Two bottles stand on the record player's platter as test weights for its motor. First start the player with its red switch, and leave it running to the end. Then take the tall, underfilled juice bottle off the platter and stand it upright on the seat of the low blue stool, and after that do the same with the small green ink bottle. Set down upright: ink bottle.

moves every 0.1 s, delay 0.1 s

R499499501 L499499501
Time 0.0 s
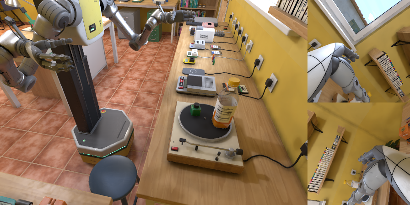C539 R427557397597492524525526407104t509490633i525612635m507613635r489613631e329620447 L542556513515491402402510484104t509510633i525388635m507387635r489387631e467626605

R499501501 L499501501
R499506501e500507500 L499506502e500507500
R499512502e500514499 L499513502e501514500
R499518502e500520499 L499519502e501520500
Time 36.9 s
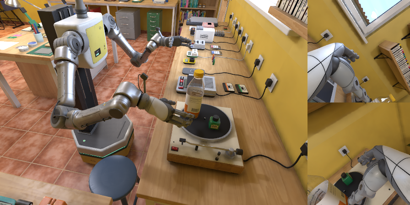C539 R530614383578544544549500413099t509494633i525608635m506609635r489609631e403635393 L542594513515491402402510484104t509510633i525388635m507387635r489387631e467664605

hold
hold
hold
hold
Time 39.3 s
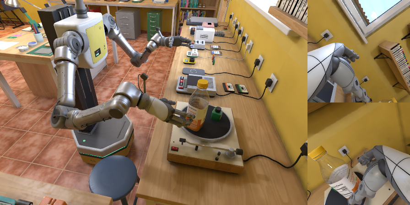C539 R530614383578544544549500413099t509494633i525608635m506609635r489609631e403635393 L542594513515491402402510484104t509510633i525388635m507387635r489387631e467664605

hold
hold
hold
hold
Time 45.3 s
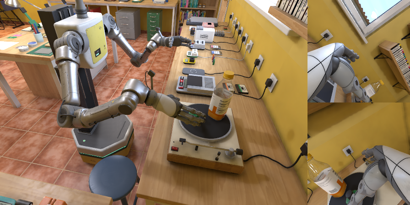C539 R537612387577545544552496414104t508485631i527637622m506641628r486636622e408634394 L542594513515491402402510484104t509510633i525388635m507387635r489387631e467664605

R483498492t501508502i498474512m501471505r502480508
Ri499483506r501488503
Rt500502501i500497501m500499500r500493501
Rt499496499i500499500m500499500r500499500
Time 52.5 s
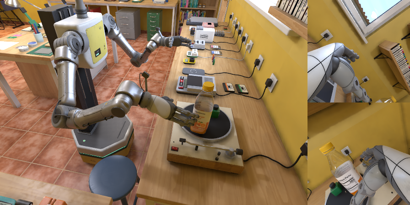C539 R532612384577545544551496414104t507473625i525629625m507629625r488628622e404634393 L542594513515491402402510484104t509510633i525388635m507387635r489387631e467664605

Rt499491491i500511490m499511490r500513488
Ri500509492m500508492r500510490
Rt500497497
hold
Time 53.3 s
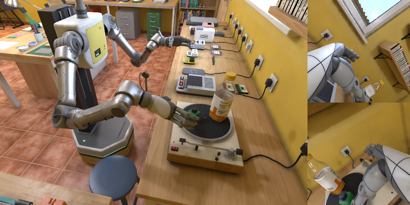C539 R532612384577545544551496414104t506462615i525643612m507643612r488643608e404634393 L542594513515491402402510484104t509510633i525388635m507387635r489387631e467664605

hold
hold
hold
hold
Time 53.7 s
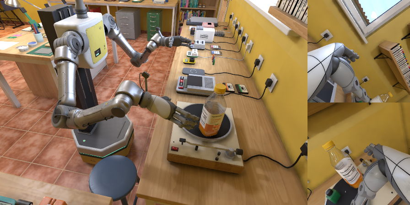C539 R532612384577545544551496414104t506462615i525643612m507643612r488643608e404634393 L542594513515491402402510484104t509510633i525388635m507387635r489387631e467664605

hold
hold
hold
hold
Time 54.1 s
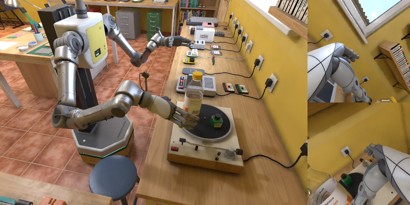C539 R532612384577545544551496414104t506462615i525643612m507643612r488643608e404634393 L542594513515491402402510484104t509510633i525388635m507387635r489387631e467664605

hold
R497499501t500502501i500497502m500498502r500499502
R496499500t501506504i500494506m500495505r500495505
R496498500t500507507i500491508m500492508r500492508
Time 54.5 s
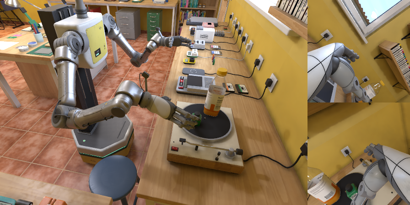C539 R532612384577545544551496414104t506463616i525641613m507642613r488642609e404634393 L542594513515491402402510484104t509510633i525388635m507387635r489387631e467664605

Rt501511509i500490509m500490509r500490510
Rt501512507i500489509m500489509r500489509
R500499501t501512506i500489509m500489509r500489509
Rt501508503i500489508m500489508r500489508
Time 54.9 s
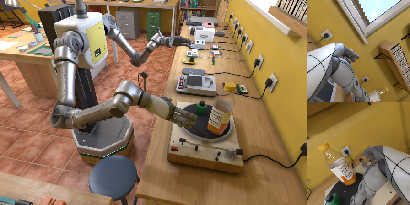C539 R531612384577545544551496414104t507476626i525628625m507629625r488630621e403634393 L542594513515491402402510484104t509510633i525388635m507387635r489387631e467664605

Ri500489507m500489507r500489507
Ri500489506m500489506r500489506
Rt500501499i500489504m500489504r500489504
Rt500503501i500489502m500489502r500489502
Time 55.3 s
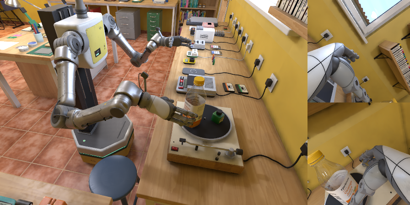C539 R531612384577545544551496414104t508483629i525615634m507615634r489616630e404634393 L542594513515491402402510484104t509510633i525388635m507387635r489387631e467664605

Rt501506504i500490501m500489501r500490501
Rt501509505i500491501m500490501r500490500
Rt501511503i500491500m500490500r500490500
Rt502511502i500490500m500490500r500490500
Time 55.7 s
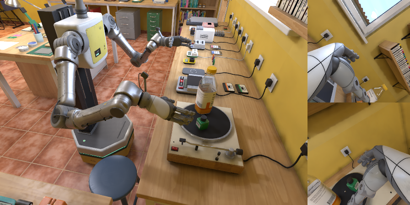C539 R531612384577545544551496414091t509492634i525600636m506600635r489600631e404634393 L542594513515491402402510484104t509510633i525388635m507387635r489387631e467664605

Rt501508500i500490500m500490500r500490500
Rt501508500i500490500m500490500r500489500
Rt501509500i500489500m500489500r500489500
Rt502510500i500495500m500495500r500495500
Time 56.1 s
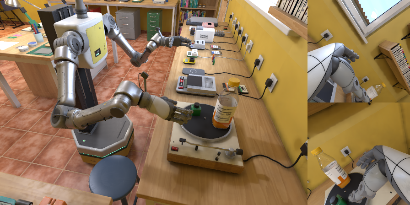C539 R531612384577545544551496414066t511504634i525586635m506587635r489586631e404634393 L542594513515491402402510484104t509510633i525388635m507387635r489387631e467664605

Rt502510500i500495500m500495500r500495500
Rt502511500m500497500
Rt502510500
Rt500503500i500497500m500498500
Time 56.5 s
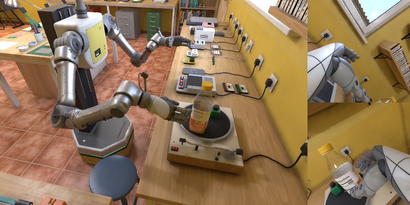C539 R531612384577545544551496414050t513515634i524582635m506582635r489582631e404634393 L542594513515491402402510484104t509510633i525388635m507387635r489387631e467664605

Rt500507499i500494499m500497499
Rt500499500i501500500m500501500
Rt500502500i500502500m500501500
Rt499492501i500511500m500509500r500508500
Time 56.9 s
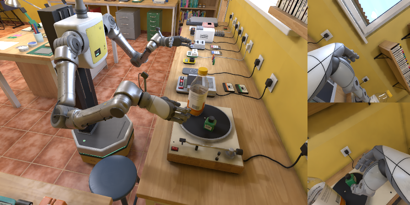C539 R531612384577545544551496414044t514520634i525579635m506581635r489582631e404634393 L542594513515491402402510484104t509510633i525388635m507387635r489387631e467664605

Rt495469498i501534494m500533494r500533495
Rt493450488i500554482m500553483r500549486
Rt494454483i500549478m500548480r500545481
Rt497471483m500526485
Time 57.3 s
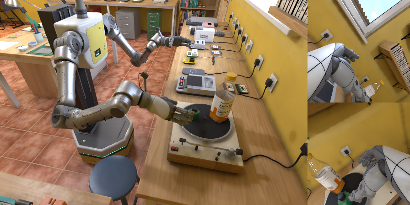C539 R531612384577545544551496414104t507474626i525632620m506631621r489629619e404634393 L542594513515491402402510484104t509510633i525388635m507387635r489387631e467664605

Rt499487489i500511491m500511491r500511492
Rr500507494
Rm500503498
Rt500499499
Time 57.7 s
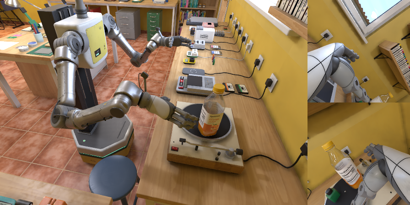C539 R531612384577545544551496414104t506461615i525643612m507642613r489641610e404634393 L542594513515491402402510484104t509510633i525388635m507387635r489387631e467664605

hold
hold
hold
hold
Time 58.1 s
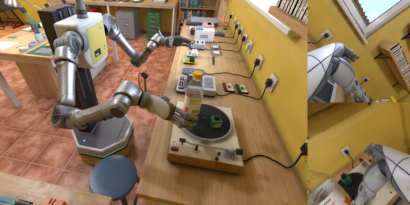C539 R531612384577545544551496414104t506461615i525643611m507643612r489643608e404634393 L542594513515491402402510484104t509510633i525388635m507387635r489387631e467664605

hold
hold
hold
hold
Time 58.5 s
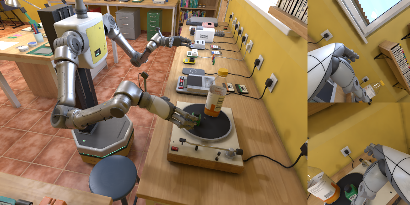C539 R531612384577545544551496414104t506461615i525643611m507643612r489643608e404634393 L542594513515491402402510484104t509510633i525388635m507387635r489387631e467664605

hold
hold
hold
hold
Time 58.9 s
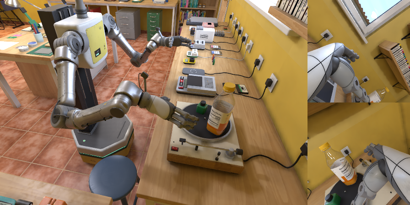C539 R531612384577545544551496414104t506461615i525643611m507643612r489643608e404634393 L542594513515491402402510484104t509510633i525388635m507387635r489387631e467664605

R503500504500500499500
R507501508499500498500
R513502511
R516502513499501498500e516508509
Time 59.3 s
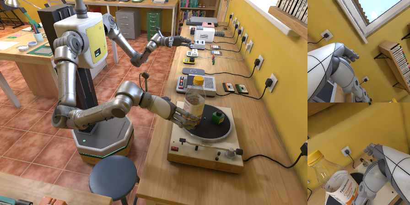C539 R533613385578545544551494414104t506461615i525643611m507643612r489643608e406635394 L542594513515491402402510484104t509510633i525388635m507387635r489387631e467664605

R513502512499501498500
R509502509
R504500505499500499500
hold
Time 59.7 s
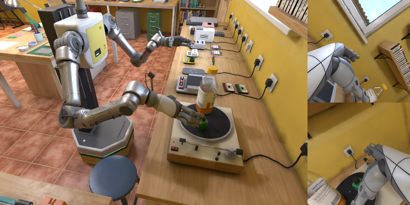C539 R539614389579544543551493414104t506461615i525643611m507643612r489643608e410637396 L542594513515491402402510484104t509510633i525388635m507387635r489387631e467664605

hold
hold
R499498501
hold
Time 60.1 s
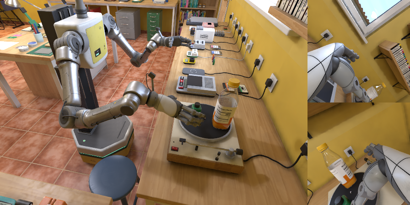C539 R539615389579543543551492414104t506461615i525643611m507643612r489643608e410638396 L542594513515491402402510484104t509510633i525388635m507387635r489387631e467664605

hold
hold
hold
hold
